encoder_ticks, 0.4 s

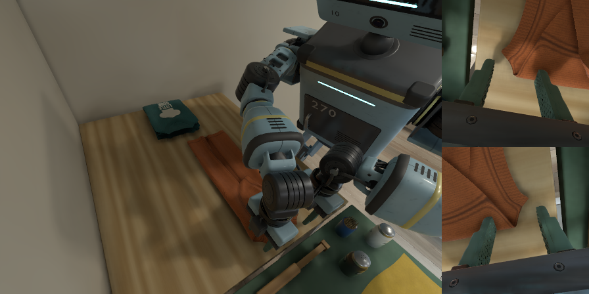R joints 123 -12 -106 49 -78 81 -110, 571 83 27, -1 -3 -100, 18 98 -3, 50. L joints 117 36 -95 120 80 -81 75, 431 108 29, 7 -6 -100, -18 -98 5, 50. Torso joints 355. Base. Camera 824 160 536, -52 -52 -68, -75 65 8
3442,1914,844,2606,1155,2967,797,50,3378,2457,968,3418,2956,1122,2904,50,355,0,0,2048

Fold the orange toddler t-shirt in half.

3438,1913,842,2604,1153,2964,796,50,3372,2455,965,3416,2949,1125,2904,50,355,0,0,2048
